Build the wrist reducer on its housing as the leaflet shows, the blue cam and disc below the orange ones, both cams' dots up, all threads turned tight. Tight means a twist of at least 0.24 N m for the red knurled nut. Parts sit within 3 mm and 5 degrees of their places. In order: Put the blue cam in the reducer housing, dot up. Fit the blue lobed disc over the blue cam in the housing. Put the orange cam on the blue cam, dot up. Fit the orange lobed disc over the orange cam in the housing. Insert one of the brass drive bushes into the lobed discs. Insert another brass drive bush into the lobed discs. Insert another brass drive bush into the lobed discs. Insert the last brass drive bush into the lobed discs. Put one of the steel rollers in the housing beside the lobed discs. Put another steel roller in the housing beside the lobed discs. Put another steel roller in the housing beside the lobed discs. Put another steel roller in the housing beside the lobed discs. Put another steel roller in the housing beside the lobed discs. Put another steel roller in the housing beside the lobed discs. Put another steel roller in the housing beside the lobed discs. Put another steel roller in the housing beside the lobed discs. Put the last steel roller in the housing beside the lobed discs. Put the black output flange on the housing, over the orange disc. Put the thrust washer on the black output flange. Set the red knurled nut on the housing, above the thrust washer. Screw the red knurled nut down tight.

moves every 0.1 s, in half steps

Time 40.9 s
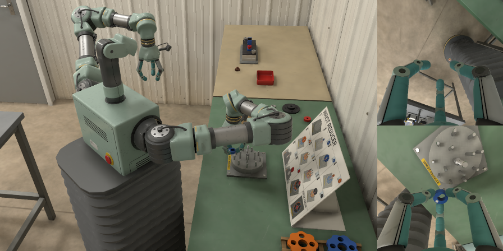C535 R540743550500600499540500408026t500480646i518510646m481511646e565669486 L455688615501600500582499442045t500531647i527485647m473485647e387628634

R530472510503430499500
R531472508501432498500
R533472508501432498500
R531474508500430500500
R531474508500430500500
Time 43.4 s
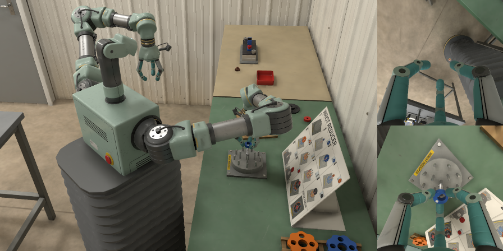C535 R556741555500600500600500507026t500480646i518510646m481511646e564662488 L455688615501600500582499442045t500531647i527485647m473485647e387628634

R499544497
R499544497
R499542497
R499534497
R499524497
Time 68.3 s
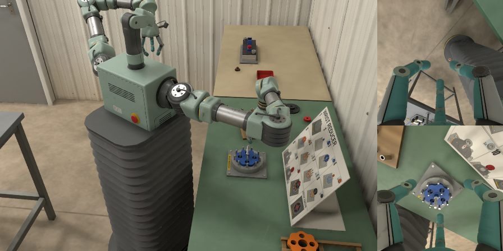C535 R572735562500600501501501400105t500440647i552530647m447530646e567674494 L451687678501600501589500455045t500531647i527485647m473485647e382628690

B544521515
B550525518
B554527520
B555527520
B554526520
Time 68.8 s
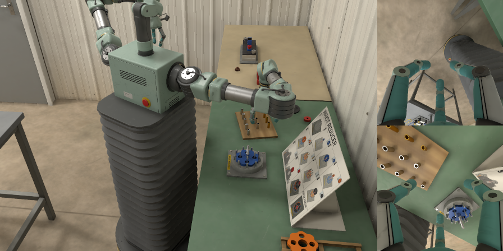C535 R579735601500600500507500400105t500440647i552530647m447530646e578674530 L452688709500600499592499461045t500531647i527485647m473485647e381628713

B551525519
B547523517
B540520515
B531515512
B521510508
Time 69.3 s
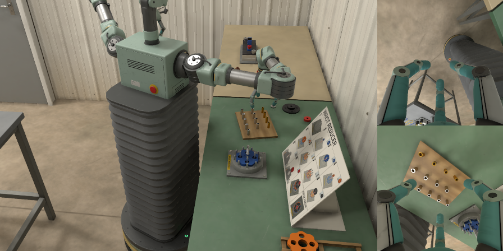C535 R583735630500600500512500401105t500440647i552530647m447530646e586674561 L450688732500600500594500466045t500531647i527485647m473485647e378628733

B511505504
hold
hold
hold
hold
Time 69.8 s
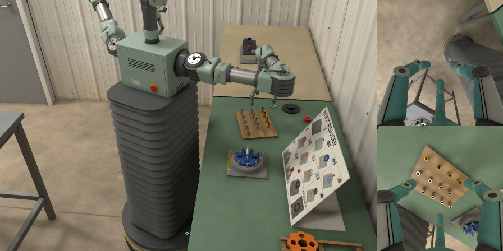C535 R583735634500600500513500401105t500440647i552530647m447530646e586674564 L449687734501600500594500467045t500531647i527485647m473485647e378628735

hold
L498500506
hold
hold
hold
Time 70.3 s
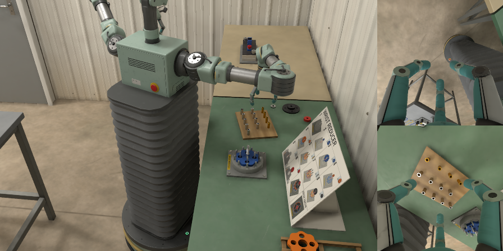C535 R583735635500600500513500401105t500440647i552530647m447530646e587674565 L449688736500600500594500467045t500531647i527485647m473485647e378628736

hold
hold
R516502490500520500500t500502500i498499500m503499500
R535504477500540500500t500511500i491495500m510494500
R553508465500558500500t500512500i490494500m511494500
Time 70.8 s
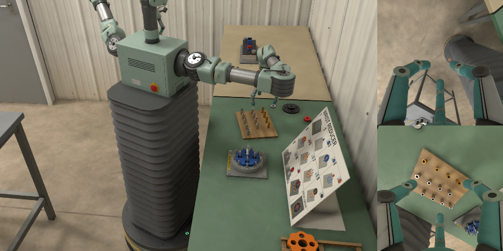C535 R585736635500600500508500400102t500441647i551529647m449530646e586675563 L449688736500600500594500467045t500531647i527485647m473485647e378628736

R561508461500566500500i490494500m511494500
R563510459500570500500t500504500i490494500m510494500
R565512460500570500500t500503500i489494500m510494500
R565512460501570498500t500509500i489494500m510494500
R565510460499570497500t500512500i489494500m510494500
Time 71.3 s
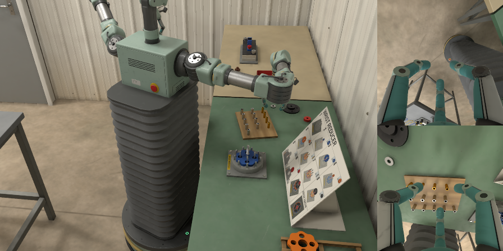C535 R600739625499600500455500411065t500455647i533519647m467519647e582678557 L449688735500600500594500467045t500531647i527485647m473485647e378628736

R563510459499570497500t500512500i495497500m504497500
R563510459498570499500t500511500i495497500m504497500
R563510459500572500500t500503500i495497499m505497499e495510496
R565510460500572500500t500510497i483491494m516491494
R565510460501570498500t500504499i495497499m504498499
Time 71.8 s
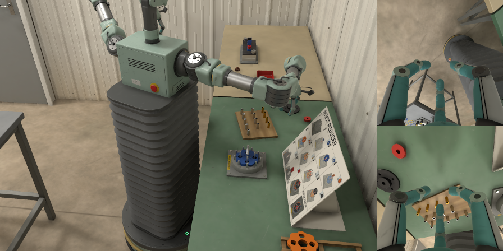C535 R614742617499600500415499447038t500470646i522512645m478512645e580679555 L449688735500600500594500467045t500531647i527485647m473485647e378628736

R565510460499570497500t500512496i488493495m511494495
R563510461499570497500t500497502i508505503m493504503
R563510461498570499500
R563510461501570498500
R563510459501570498500i504502501
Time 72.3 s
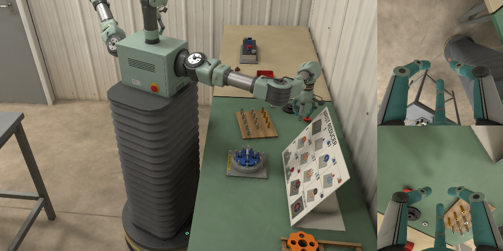C535 R629745608499600500400499497040t500471647i524514646m476514646e581679556 L449688735500600500594500467045t500531647i527485647m473485647e378628736

R563510459501570498500
R563510459500570500500
R563508461500570500500
R565508460498572499500
R565508460499570497500
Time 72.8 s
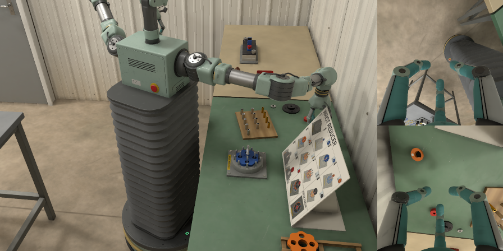C535 R643748599499600500412499548042t500471647i525514647m475514646e585677562 L449688735500600500594500467045t500531647i527485647m473485647e378628736

R563510461499570497500
R556508463501570498500 L496498499
R546506467501568498500
R539506458500564500500
R529510448498558499500
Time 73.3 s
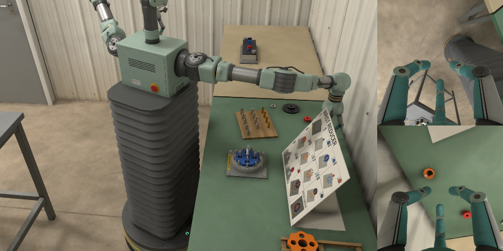C535 R655750592500600500444499583042t500471647i525514647m475514646e589675571 L449688735500600500594500467045t500531647i527485647m473485647e378628736

R518518443498552499500
R508528448501544498500
R501538465501530498500
R497542482
R497532495
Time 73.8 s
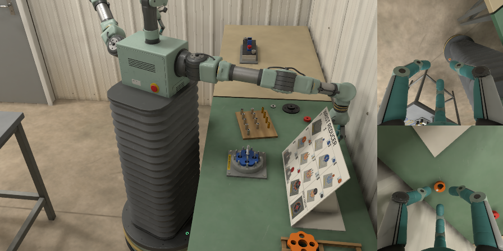C535 R658757582500600500475500597042t500471647i525514647m475514646e591678575 L449688735500600500594500467045t500531647i527485647m473485647e378628735

hold
hold
hold
hold
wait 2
R496494501
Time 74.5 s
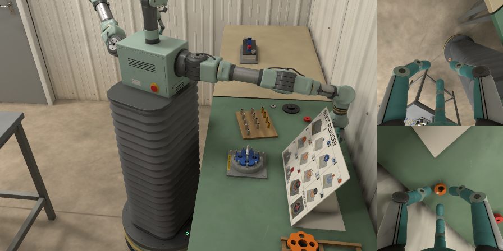C535 R658760582500600500475500597042t500471647i525514647m475514646e591679576 L449688735500600500594500467045t500531647i527485647m473485647e378628735

R493494502
hold
hold
hold
hold
R498510499
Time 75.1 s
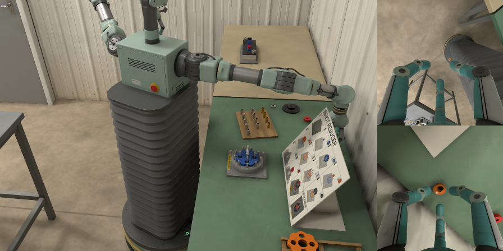C535 R658759582500600500475500597042t500471647i525514647m475514646e591678575 L449688735500600500594500467045t500531647i527485647m473485647e378628736

R500522500500502500500
R500534500
R498534499
R496530499
R496522499t500505500i496498500m503498500
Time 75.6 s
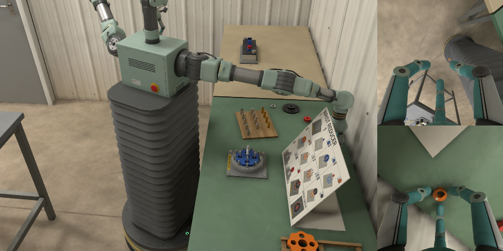C535 R658767582500600500476500597042t500471647i525514647m475514646e592682579 L449688735500600500594500467045t500531647i527485647m473485647e378628736

Rt500506500m504498500
Rt500506500i496498500m504498500
R496496501500498500500t500506500i496497500m504498500
Rt500506500i496497500m504498500
Rt500506500i496497500m504498500
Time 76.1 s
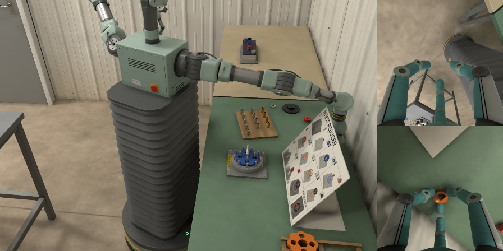C535 R658768582500600500475500597028t500480648i520511647m480512647e592684580 L449688735500600500594500467045t500531647i527485647m473485647e378628735

R496496499500498500500t500503499i497498499m502499499
Rt500507496i492495495m508495496
R497494501500498500500t500510494i486492492m513492493
R496478505t500511494i486492492m514492493
R493458515t500511495i487492493
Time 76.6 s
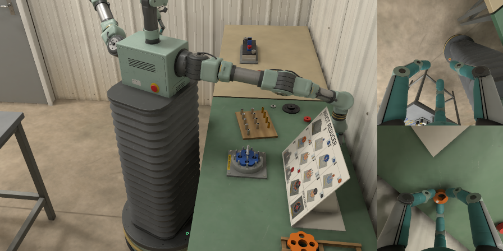C535 R659767582499600500474500596026t500481646i518511646m481511646e592684581 L449688735500600500594500467045t500531647i527485647m473485647e378628736

R481448540501502498500i487492494
R466450567500502500500
R440456577
R421458571
R402458563
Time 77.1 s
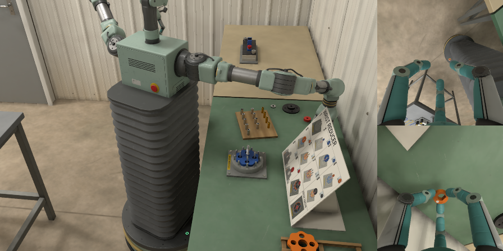C535 R649757596500600500475500597026t500481646i518511646m481511646e588676569 L449688736500600500594500467045t500531647i527485647m473485647e378628735

R392458562
R385458564
R384456566
R384456566
R384456566
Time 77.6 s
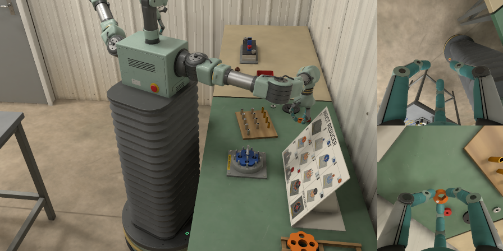C535 R627749608500600500475500597026t500481646i518511646m481511646e582677556 L449688735500600500594500467045t500531647i527485647m473485647e378628736

R383458565
R383458565
R385458564
R385458564
R388460563
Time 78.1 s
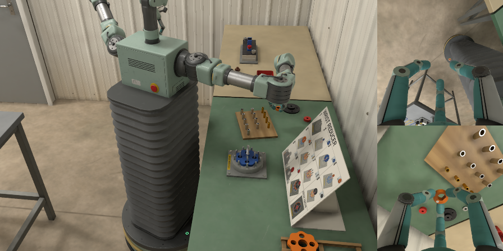C535 R601740624500600500475500597026t500481646i518511646m481511646e581677556 L449688735500600500594500467045t500531647i527485647m473485647e378628736

R388460563
R403466553
R423470543
R452480525500500500500t500510496i486493494m513491494
R475488511
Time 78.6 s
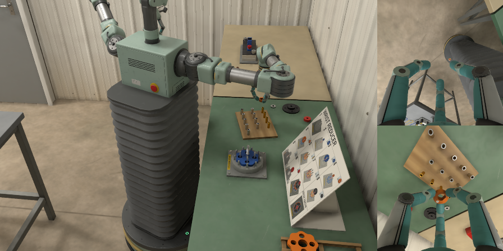C535 R584734634500600500475500597026t500481646i518511646m481511646e586674564 L449688736500600500594500467045t500531647i527485647m473485647e378628736

hold
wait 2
R498498499
hold
hold
R498498499i487492494m514493493
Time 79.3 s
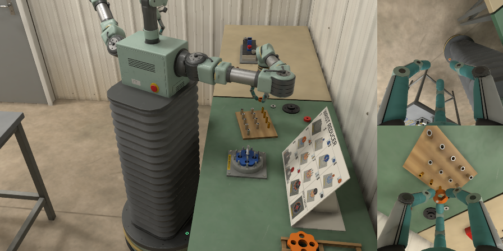C535 R584734634500600500475500597026t500481646i518511646m481510646e586674564 L449688735500600500594500467045t500531647i527485647m473485647e378628736

hold
R500498500
R498498499
hold
hold
B499500498
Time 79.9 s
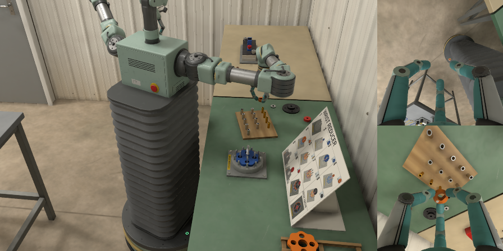C535 R584734635500600500475500597026t500481646i518511646m481511646e586674564 L449688735500600500594500467045t500531647i527485647m473485647e378628736

B495499489
B488498473
B480497456
B474497442
B470497432
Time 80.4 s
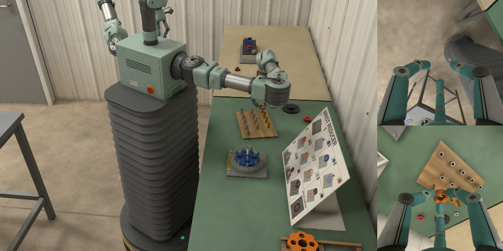C535 R581734615500600499485501599026t500481646i518511646m481511646e575674543 L458688730500600500590499457045t500531647i527485647m473485647e387628737

B467497427
B467496427
B470497432
B474497441
B480498454
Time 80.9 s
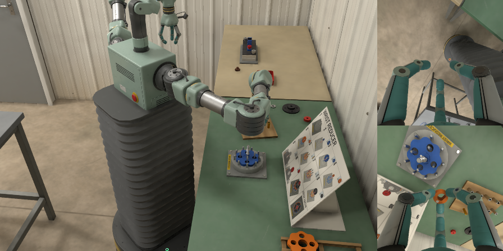C535 R566734570500600500509500600026t500481646i518511646m482511646e545674504 L474687711500600500577500436045t500531647i527485647m473485647e408628736

B487498471
B495499486
B498495487
R501498503 B499489475
B497482457
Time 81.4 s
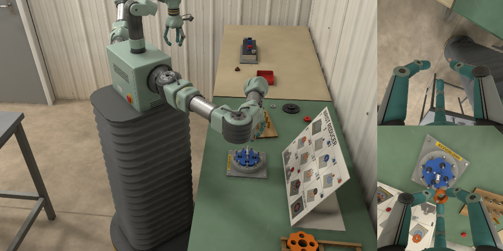C535 R561734558500600499518501598026t500481646i518511646m482511646e534674492 L481688706500600499571499430045t500531647i527485647m473485647e417628734

B495476443
B493471433
B492469427
B492470427
B493472431
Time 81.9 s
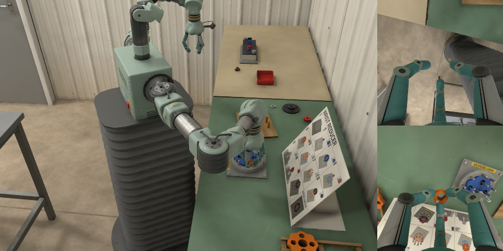C535 R551735516500600500540500592026t500481646i518511646m482511646e509674459 L507687678500600500554500416045t500531647i527485647m473485647e451628723

B495476441
B496481454
B497488470
hold
hold
